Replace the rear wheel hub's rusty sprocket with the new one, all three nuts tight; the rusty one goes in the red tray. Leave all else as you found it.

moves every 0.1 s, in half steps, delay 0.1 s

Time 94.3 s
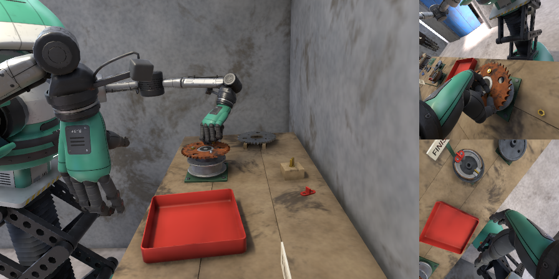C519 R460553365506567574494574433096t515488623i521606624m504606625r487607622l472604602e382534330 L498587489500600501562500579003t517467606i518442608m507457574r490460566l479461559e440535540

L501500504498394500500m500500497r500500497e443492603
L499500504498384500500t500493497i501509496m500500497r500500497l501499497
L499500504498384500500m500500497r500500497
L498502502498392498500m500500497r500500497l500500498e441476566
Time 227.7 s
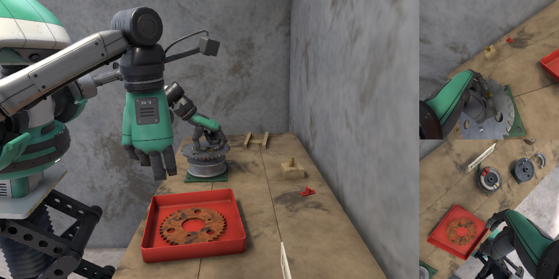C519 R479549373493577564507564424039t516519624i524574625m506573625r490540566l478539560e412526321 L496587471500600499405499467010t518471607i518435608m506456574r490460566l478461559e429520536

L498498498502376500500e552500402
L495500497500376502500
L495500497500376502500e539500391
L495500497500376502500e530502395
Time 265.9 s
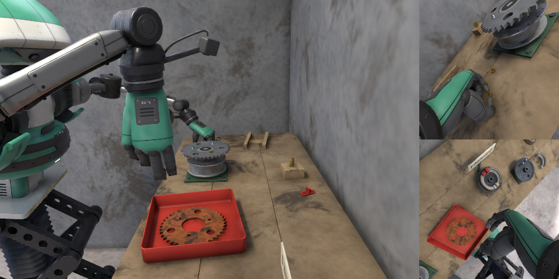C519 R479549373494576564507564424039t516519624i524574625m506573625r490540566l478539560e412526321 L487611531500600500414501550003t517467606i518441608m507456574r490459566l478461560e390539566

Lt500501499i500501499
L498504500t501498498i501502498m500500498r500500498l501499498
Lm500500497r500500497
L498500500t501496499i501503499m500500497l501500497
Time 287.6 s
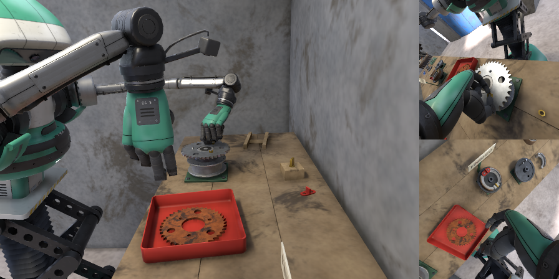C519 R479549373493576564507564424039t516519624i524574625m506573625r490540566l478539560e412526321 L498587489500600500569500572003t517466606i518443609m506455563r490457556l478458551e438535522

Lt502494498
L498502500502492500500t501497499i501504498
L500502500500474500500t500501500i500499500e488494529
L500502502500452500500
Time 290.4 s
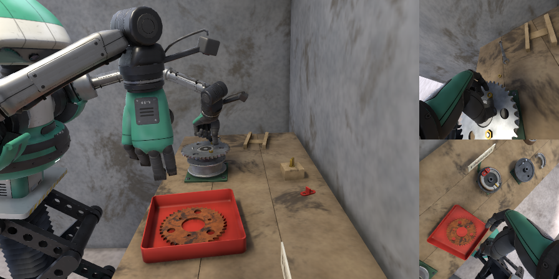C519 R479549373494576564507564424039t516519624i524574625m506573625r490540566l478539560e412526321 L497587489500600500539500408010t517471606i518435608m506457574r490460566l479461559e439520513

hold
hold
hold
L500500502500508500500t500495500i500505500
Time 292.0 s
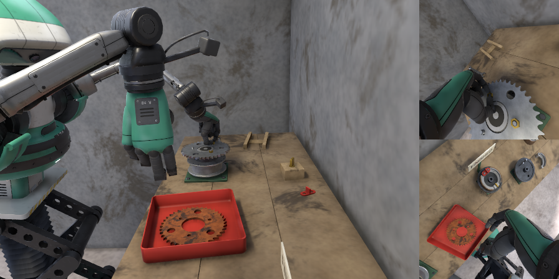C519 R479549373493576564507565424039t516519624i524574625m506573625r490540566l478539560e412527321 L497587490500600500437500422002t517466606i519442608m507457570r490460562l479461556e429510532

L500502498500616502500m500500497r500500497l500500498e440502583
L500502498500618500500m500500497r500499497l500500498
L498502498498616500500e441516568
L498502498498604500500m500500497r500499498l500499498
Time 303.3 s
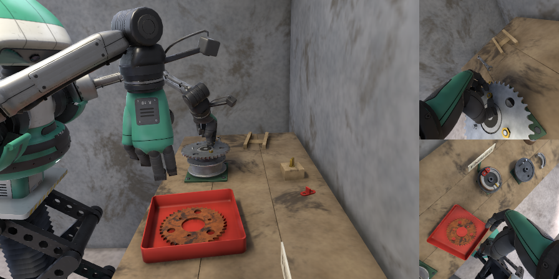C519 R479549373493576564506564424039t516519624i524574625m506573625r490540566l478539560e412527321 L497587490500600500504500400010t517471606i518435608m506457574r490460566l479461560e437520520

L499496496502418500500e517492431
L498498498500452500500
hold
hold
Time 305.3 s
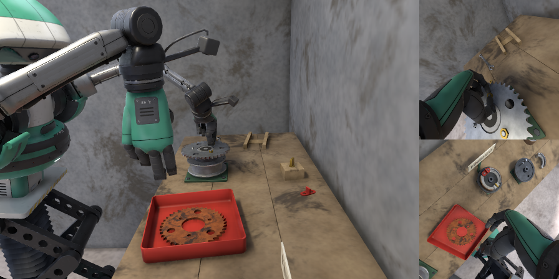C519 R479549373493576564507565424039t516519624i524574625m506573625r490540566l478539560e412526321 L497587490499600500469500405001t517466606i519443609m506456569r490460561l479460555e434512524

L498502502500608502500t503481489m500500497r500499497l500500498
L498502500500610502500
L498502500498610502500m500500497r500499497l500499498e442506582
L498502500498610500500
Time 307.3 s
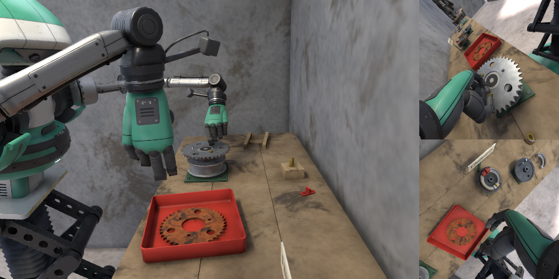C519 R479549373494576564507564424039t516519624i524574625m506573625r490540566l478539560e412526321 L498587490500600500524500597002t517466607i518443609m506455563r490458556l478458551e430535538

L498502500500544502500
L498502500500538500500
L498502500500532500500
L498500500500526502500
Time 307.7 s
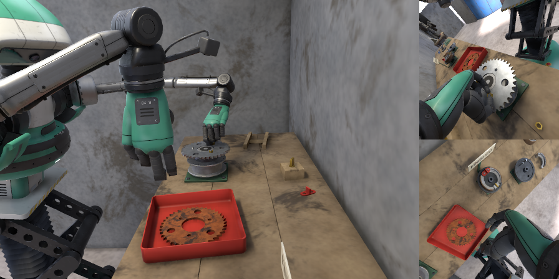C519 R479549373493576564507564424039t516519624i524574625m506573625r490540566l478539560e412526321 L498587489500600500550500587002t517466607i518443609m506455563r490458556l478458551e434535530

L498500500502518502500
hold
L498500500500502500500
hold
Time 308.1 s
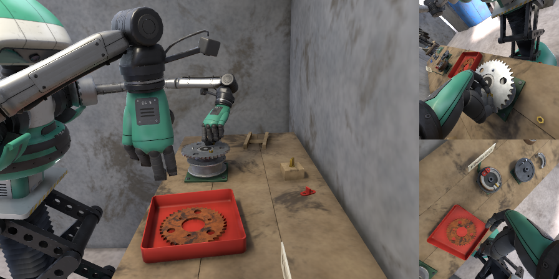C519 R479549373493576564507564424039t516519624i524574625m506573625r490540566l478539560e412526321 L498587489499600501557500582002t517466607i518443609m506455563r490458556l478458551e436535527

hold
L498500500500496500500t501489494i502512493
L498500500500494500500t500499500i500501500
L500500500500492500500t500501500i500499500
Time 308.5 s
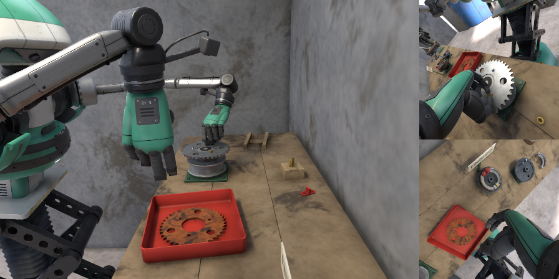C519 R479549373493576564507564424039t516519624i524574625m506573625r490540566l478539560e412526321 L498587489499600500556500583002t517466607i518443609m506455563r490458556l478458551e436535527

L500500500500492500500t500502500i500498500
Lt501503501i500497500
L500498502t501504501i500497500
L500496502t500506500i499493499m500501504r500502502l500501501
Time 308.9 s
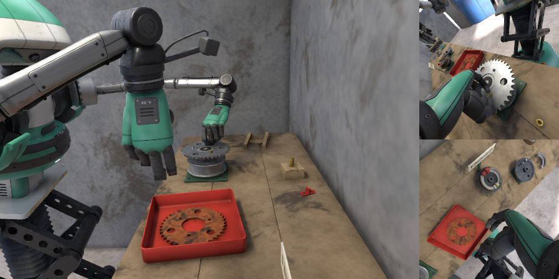C519 R479549373493576564507564424039t516519624i524574625m506573625r490540566l478539560e412526321 L498588489499600500552500585006t517468607i518440609m506455563r490458556l478458551e435535529

L500494500t500503499m500500506r500502506l501502505
Lm500500506r500501505l501502504
Lm500500506r500500503l501502506
Lm500501505r500500502
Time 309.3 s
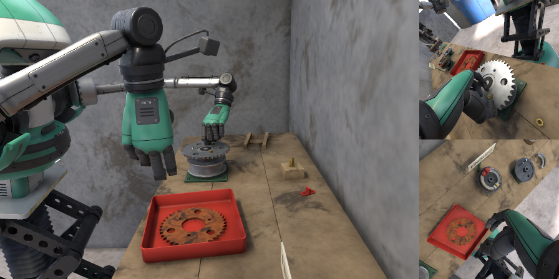C519 R479549373493576564507564424039t516519624i524574625m506573625r490540566l478539560e412526321 L498587489499600500552500585012t518472607i517434608m506456569r490460561l478460555e435535529

Li500501500l501500504
Lm500500502r500500502
L498490500r500500502
L498472502r500500502l500500501
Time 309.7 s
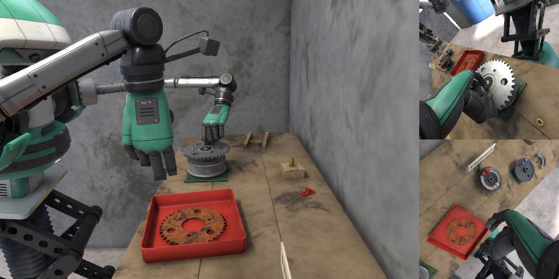C519 R479549373493576564507564424039t516519624i524574625m506573625r490540566l478539560e412526321 L498586489499600500552500585012t518472607i517434608m506457574r490460563l479461559e435535529

L499466515500480500500r500500502
L500476535500444500500r500500502e460484568
L496490556500410500500e429488606
L495496569500392500500e405490615
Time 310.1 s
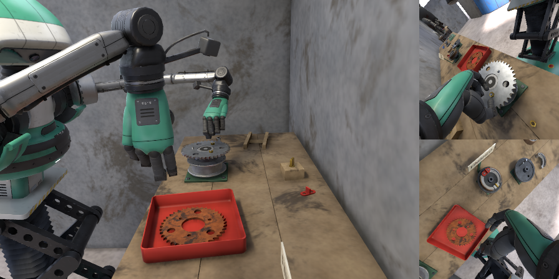C519 R479549373493576564506565424039t516519624i524574625m506573625r490540566l478539560e412526321 L498582495499600501521499598011t518472607i517434608m506456574r490460566l479461560e428532540

L495502571500384498500e396494605
L496504566500382498500e396490586
L497516562498384498500e408490565
L496534556498388498500e421490548
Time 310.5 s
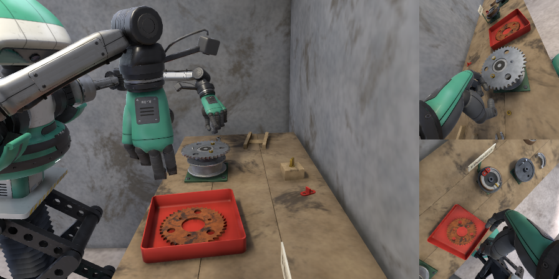C519 R479549373493576564507565424039t516519624i524574625m506573625r490540566l478539560e412526321 L497583509499600501444499583011t518472607i517434608m506456574r490460566l479461560e408530558

L498558546498402498500e443500531
L498584527500422500500
L499592513500444500500
L501578504500462500500
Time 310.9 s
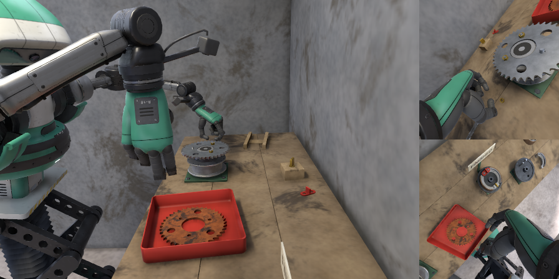C519 R479549373494576564507564424039t516519624i524574625m506573625r490540566l478539560e412526321 L497597516499600500408499539011t518472607i517434608m506456574r490460566l479461560e401531562

L500558502500478500500
L500540500500490500500
L500526500
L500512500
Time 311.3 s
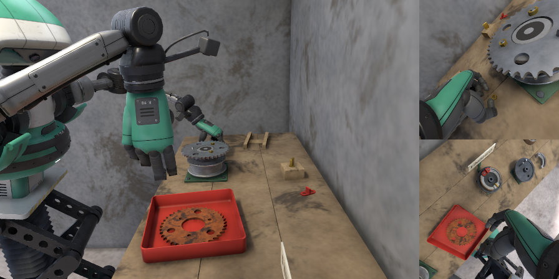C519 R479549373493576564507564424039t516519624i524574625m506573625r490540566l478539560e412526321 L497606516500600500405500530011t518472607i517434608m506456574r490460566l479461560e402533562

hold
hold
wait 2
L498506500
L496512499
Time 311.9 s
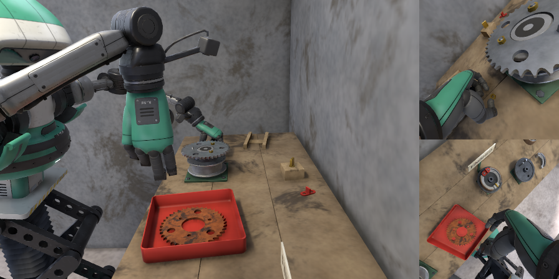C519 R479549373493576564507564424039t516519624i524574625m506573625r490540566l478539560e412526321 L497607516500600500405500530011t518472607i517434608m506456574r490460566l479461560e403534562

L496514499
L498510498
L498506500
L498504500
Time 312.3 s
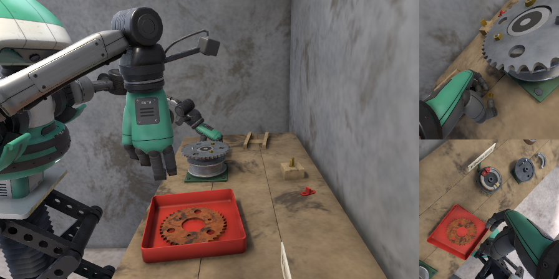C519 R479549373493576564507564424039t516519624i524574625m506573625r490540566l478539560e412526321 L496610516500600500405499530011t518472607i517434608m506456574r490460566l479461560e403535562

hold
L500500500
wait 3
L500500498
L500502498
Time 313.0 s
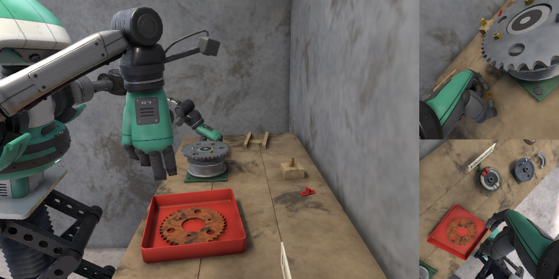C519 R479549373493576564507564424039t516519624i524574625m506573625r490540566l478539560e412526321 L496610516499600500405499530011t518472607i517434608m506456574r490460566l479461560e403535562

hold
L500502500
L500502500
L500504500
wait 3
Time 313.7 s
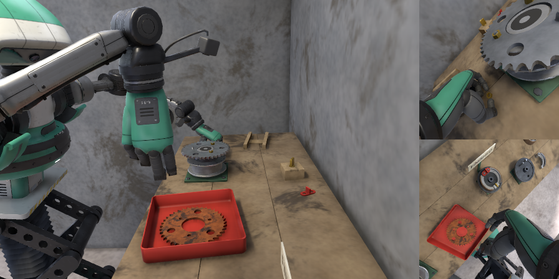C519 R479549373493576564507564424039t516519624i524574625m506573625r490540566l478539560e412526321 L496611516500600500405500530011t518472607i517435608m506456574r490460566l479461560e403535561

Lt500495500i501505500
hold
hold
Li500504501
Lt500498500i500504501
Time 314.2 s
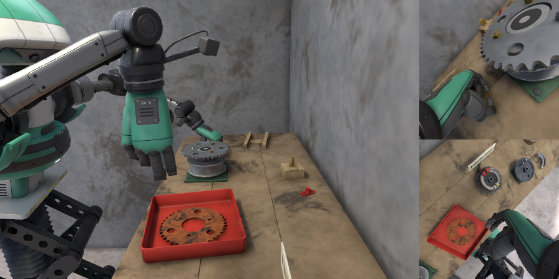C519 R479549373493576564507564424039t516519624i524574625m506573625r490540566l478539560e412526321 L496611516500600500405500530004t518467607i518440608m506456574r490460566l479461560e403535561

Lt500498500i500505500
L498502502t500501499i500501499
Lt500498498i500502498m500500499r500500498l500500498
Lm500500497r500500497l501500497
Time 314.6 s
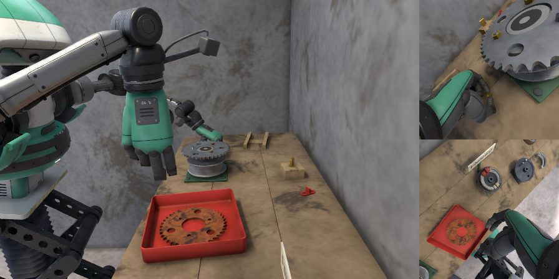C519 R479549373493576564507564424039t516519624i524574625m506573625r490540566l478539560e412526321 L496611516500600500405500530003t518467606i518442607m506456574r490460566l478461559e403535562

Lt500496498i500503499
Lm500500497r500500497l501499497
Lt500497499m500500497r500500497
L500502500i501504499m500500497l500500498
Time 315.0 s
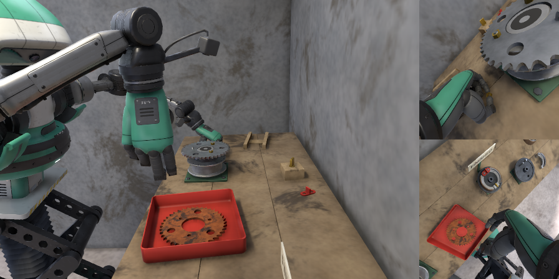C519 R479549373494576564507564424039t516519624i524574625m506573625r490540566l478539560e412526321 L496611516500600500405500530002t518466606i518442607m506456570r490460562l479460556e403535562

Lm500500497r500500497l500500498
hold
Lm500500497r500499498l500499498
hold
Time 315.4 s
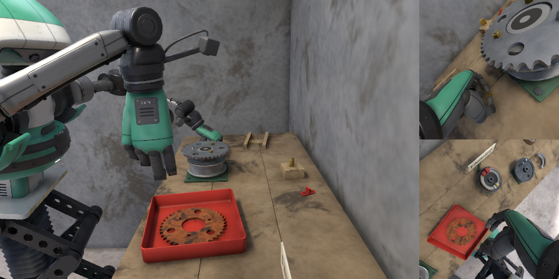C519 R479549373494576564507564424039t516519624i524574625m506573625r490540566l478539560e412526321 L496611516500600500405500530002t518466606i519442608m506456567r490460559l479460554e403535562

hold
L498500500m500499499r500499499
L498498500
L500492500
L500486498500498500500
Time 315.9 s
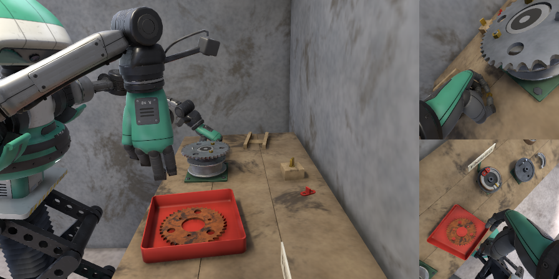C519 R479549373493576564506564424039t516519624i524574625m506573625r490540566l478539560e412526321 L496610516499600500405499530002t518466606i519442608m506455564r490458558l478459553e403535562

L500472498500486500500
L498456498500470500500
L498430500500446500500
L498408498502424500500
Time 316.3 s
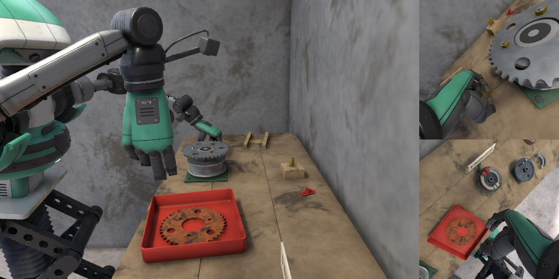C519 R479549373493576564507564424039t516519624i524574625m506573625r490540566l478539560e412526321 L496602516499600500401499510002t517466606i519442608m506455564r490458558l478459553e402533562

L491398486502404500500e533462481
L485402469502390500500e561456462
L476430448502382500500e589458437
L469462433500378502500
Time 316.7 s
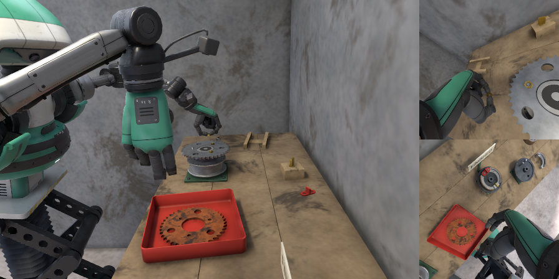C519 R479549373493577564506564424039t516519624i524574625m506573625r490540566l478539560e412527321 L493584510500600500419500441002t517466606i519442608m506455564r490458558l478459553e412526556

L462482418500378502500e608480396
L455496409500380502500e600456376
L453500406502380502500e580430363
L455498409502382502500e560426362
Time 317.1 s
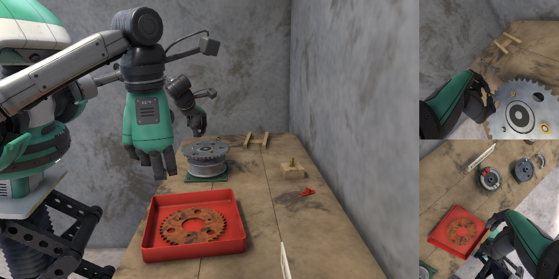C519 R479549373493577564507564424039t516519624i524574625m506573625r490540566l478539560e412526321 L485582493501600499490499401002t517466606i519442608m506455564r490458558l478459553e431517533

Re500500500 L464498430502402502500e535446388
L475500450500426502500e517460418
L480508465498442502500e507460429
L486508474497448503500e493438420
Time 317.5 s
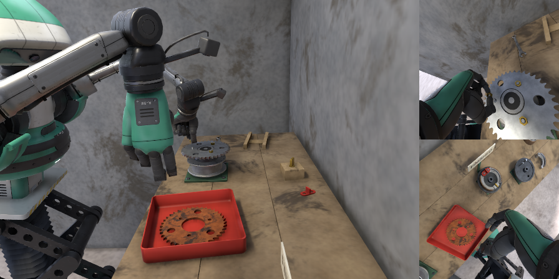C519 R479549373493576564507564424039t516519624i524574625m506573625r490540566l478539560e412527321 L479582481500600501545501411002t517466606i519442608m506455564r490458558l478459553e435507514

L493506487498454500500t501498499i500504498r500499500e485434415
L501502496500468498500e486456438
hold
L500502502498496500500
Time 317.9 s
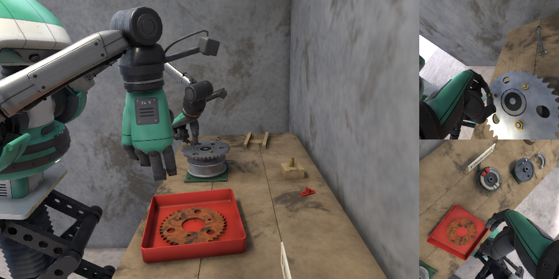C519 R479550373493576564507565424039t516519624i524574625m506573625r490540566l478539560e412527321 L479583479500600501564500423002t518466606i518442608m506455564r490458558l478459553e433498502

hold
L498500500
hold
hold
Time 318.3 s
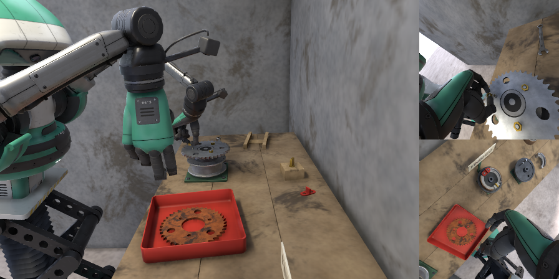C519 R479549373493576564507564424039t516519624i524574625m506573625r490540566l478539560e412527321 L479583480500600500565500424002t518466606i518442608m506455564r490458558l478459553e433498502

hold
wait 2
L502502502
L507504503
L509506504
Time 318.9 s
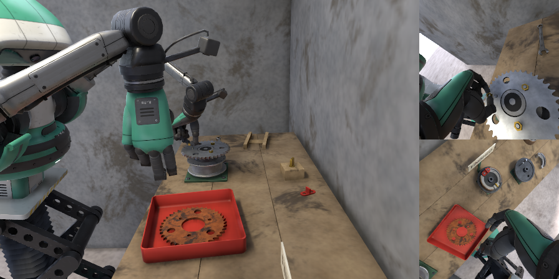C519 R479549373493576564507564424039t516519624i524574625m506573625r490540566l478539560e412527321 L479584480500600500565500424002t518466606i518442608m506455564r490458558l478459553e433499502

L507506505e507512505
L503508503
L500508502
L500510500
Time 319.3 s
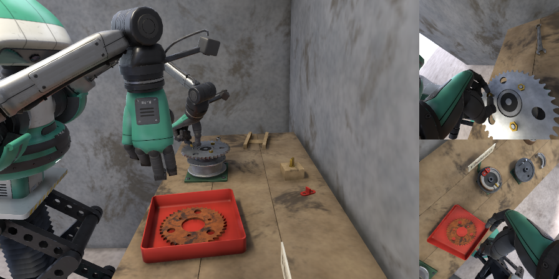C519 R479549373494576564507564424039t516519624i524574625m506573625r490540566l478539560e412526321 L480585480500600500565500424002t518466606i518442608m506455564r490458558l478459553e434500503

L500510500
Lt500497499i501505497
hold
L500500500
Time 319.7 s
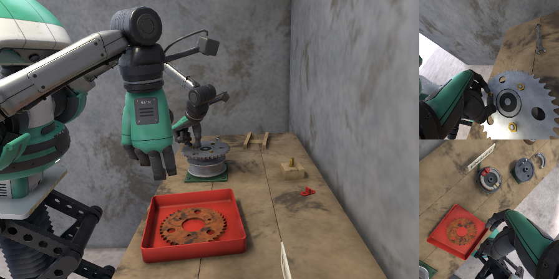C519 R479549373493576564507564424039t516519624i524574625m506573625r490540566l478539560e412526321 L480586481500600500565500424002t518466606i518442608m506455564r490458558l478459553e434501503

hold
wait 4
L500502500500512502500t499496499i501506497e501504506
L500504502500524502500t500495499i502507497m500500499r500500499l500499499e500508520
L500504502500544502500i502508496e499510533
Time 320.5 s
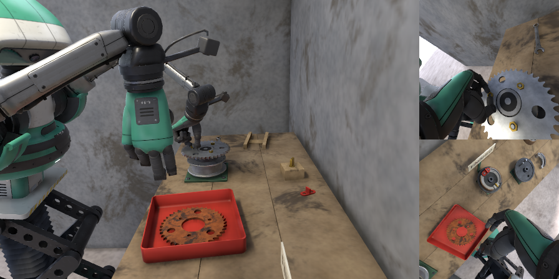C519 R479549373494576564507564424039t516519624i524574625m506573625r490540566l478539560e412526321 L480586481500600500559500419002t518466606i519442608m506455564r490458558l478459552e435502504

L500504502500564502500r499499498l500499499e496508540
L500504502500588502500l500500499
L502504502500604500500
L502504502500614500500
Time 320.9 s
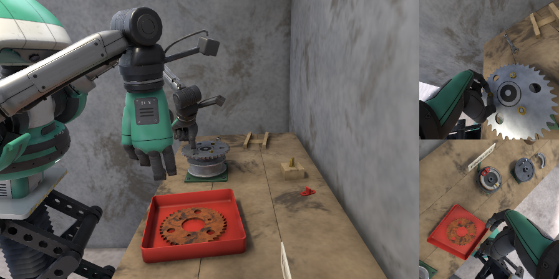C519 R479549373493576564507565424039t516519624i524574625m506573625r490540566l478539560e412526321 L480586481500600500507500400002t518466606i520442608m506455563r489457556l478458551e432500512

L502504502500618502500e470492576
L502504500500618502500
L502504498498618502500e458516599
L502504498500618502500
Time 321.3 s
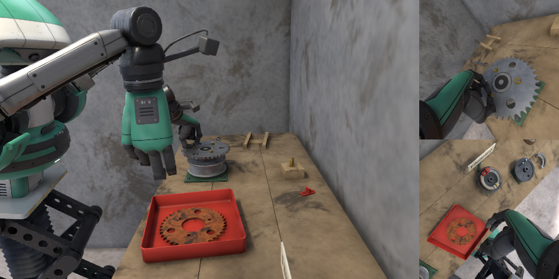C519 R479549374493576564507564424039t516519624i524574625m506573625r490540566l478539560e412526321 L481586482499600500433499426002t518466606i520442608m506455563r489457556l478458551e425499529

L501504496500618500500e445548611
L501504494498618500500e440568609
L499504494498616500500
L499504494500608500500
